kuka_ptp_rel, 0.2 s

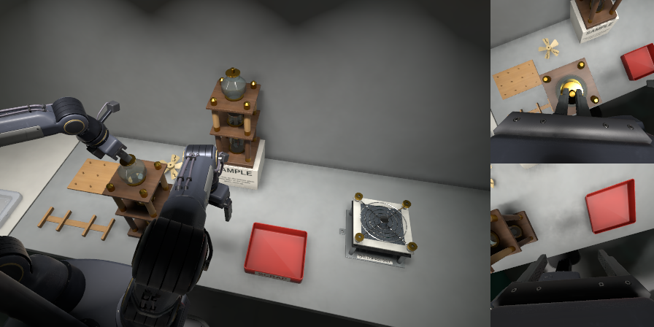R joints -1 -2 2 118 -21 67 23, 330 -259 1110, 0 1 -100, -21 -98 -1, 100. L joints -30 14 11 101 -25 61 22, 411 20 1190, 30 -15 -94, -45 -89 0, 13. Torso joints 585. Base. Camera -118 -473 1887, 63 15 -77, 21 -98 -2

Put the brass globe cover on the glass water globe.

L: PTP_REL {A1 0.10, A2 0.05, A3 -0.04, A4 0.06, A5 0.01, A6 -0.04, A7 -0.08}
L: GRIP(29.7)
